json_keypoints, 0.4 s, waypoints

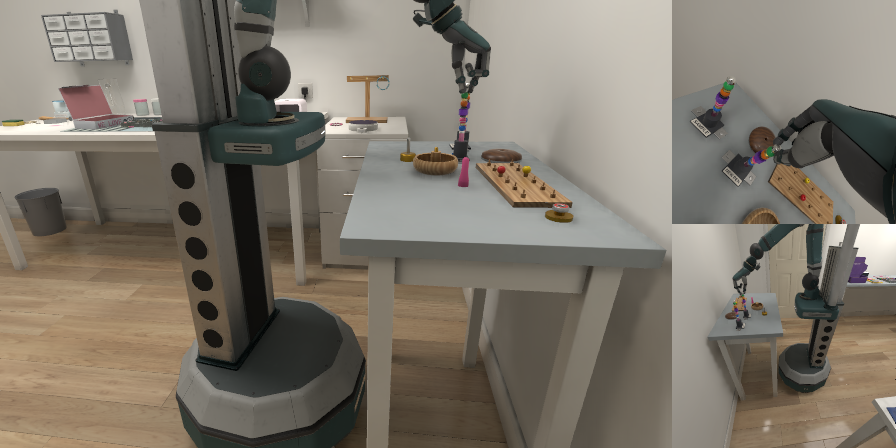R 496 141 968, 0 0 -100, 96 28 0, 0, tips 8 37 125, 21 57 126, 6 44 75. Base. Camera 477 -845 1033, -27 88 -39, 96 28 -3
{"arm": {"points": [495.9, 141.3, 1088.3, 486.3, 138.3, 968.3, 505.5, 143.9, 968.3], "thumb": [8.2, 37.1, 125.0], "index": [21.0, 57.1, 126.1], "middle": [6.0, 44.2, 75.3]}, "base": [0.0, 0.0, 0.000]}

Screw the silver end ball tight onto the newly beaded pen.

{"arm": {"points": [495.7, 141.2, 1088.5, 486.2, 138.4, 968.5, 505.5, 143.7, 968.5], "thumb": [17.1, 42.0, 123.6], "index": [16.6, 53.1, 124.8], "middle": [6.0, 44.5, 74.5]}, "base": [0.1, 0.0, 0.000]}
